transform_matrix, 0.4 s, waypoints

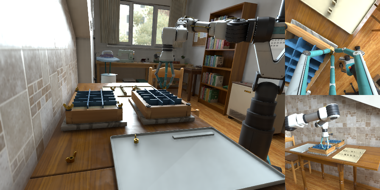R 240 -531 91, 0 0 -100, -72 69 0, 19, tips 0 -16 200, 14 8 200, -14 8 200. Base. Camera 1143 -177 288, -85 -47 -26, -49 87 5
matrix: -0.691 -0.723 0.003 0.240 -0.723 0.691 -0.001 -0.531 -0.001 -0.003 -1.000 0.091; gripper: 0.019; thumb: 0.000 -0.016 0.200; index: 0.014 0.008 0.200; middle: -0.014 0.008 0.200
base: 0.000 0.000 0.000

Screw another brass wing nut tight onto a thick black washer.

matrix: -1.000 0.010 0.001 0.241 0.010 1.000 -0.002 -0.524 -0.001 -0.002 -1.000 0.091; gripper: 0.017; thumb: 0.000 -0.014 0.198; middle: -0.014 0.006 0.199
